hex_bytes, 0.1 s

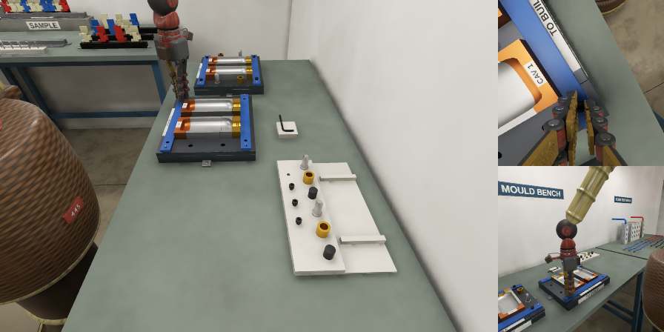R -236 413 833, 0 100 0, -89 0 45, 8. Camera 481, 0 67 74, 100 1 0

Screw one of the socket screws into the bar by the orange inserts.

8007FA801800800800D2B
